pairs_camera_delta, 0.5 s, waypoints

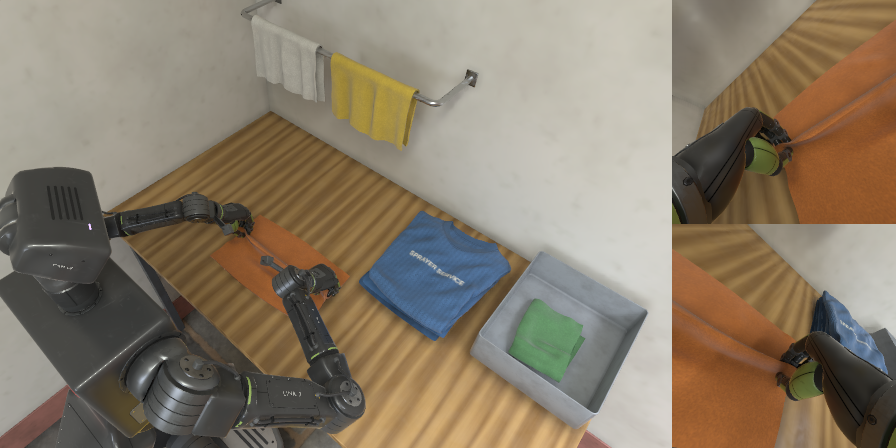R -48 185 1277, 2 61 79, 65 -61 46, 3, tips 16 43 121, 20 61 125, 4 61 124, -12 58 122, -28 60 109. L -285 30 1410, 2 64 77, -67 58 -46, 3, tips 18 -44 121, 21 -61 125, 4 -62 124, -13 -58 122, -28 -60 109. Base. Camera 1924, 0 -65 -76

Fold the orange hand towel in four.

R: position x=+4 y=-46 z=-31 rotation rx=+4.7 ry=+3.0 rz=-2.3 grip=-3 thumb thumb_x=+1 thumb_y=+10 thumb_z=-4 index index_x=+0 index_y=-8 index_z=-2 middle middle_x=+0 middle_y=-3 middle_z=-1 ring ring_x=+0 ring_y=+0 ring_z=+0 little little_x=+0 little_y=+0 little_z=+0 | L: position x=+5 y=-46 z=-29 rotation rx=+4.3 ry=+2.9 rz=-2.5 grip=-3 thumb thumb_x=-1 thumb_y=-8 thumb_z=-3 index index_x=+0 index_y=+8 index_z=-2 middle middle_x=+1 middle_y=+4 middle_z=-1 ring ring_x=+0 ring_y=+0 ring_z=+0 little little_x=+0 little_y=+1 little_z=+0 | base forward=+0 left=+0 turn_left=+0.0
